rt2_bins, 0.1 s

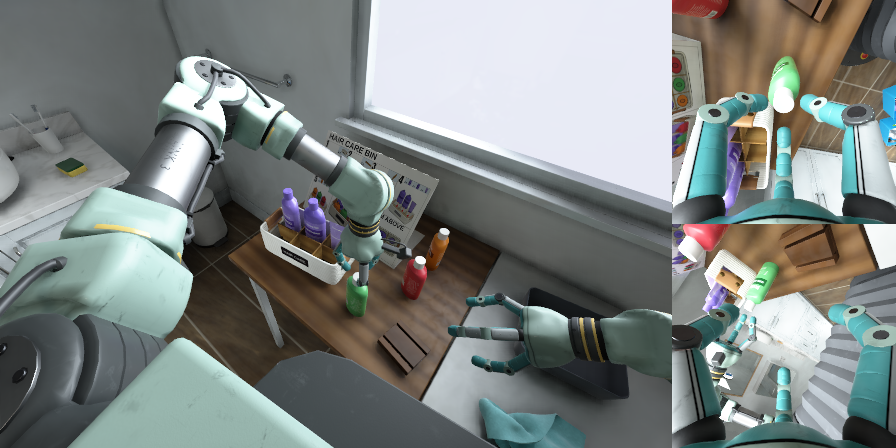R 407 -68 215, -6 78 -62, -99 -12 -5, 105, tips 0 -60 147, 52 30 147, -52 30 146. L 445 182 181, -1 0 -100, -83 -56 0, 41, tips 0 29 147, 25 -14 146, -25 -14 146. Base. Head 30 46. Camera 96 40 725, 60 35 -72, 50 -86 0

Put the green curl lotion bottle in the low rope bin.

0 128 128 128 128 128 128 67 128 128 128 128 128 128 128 128 128 128 128 121 128 128 128 180 128 128 128 128 128 128 128 128 128 128 128 128 128 128
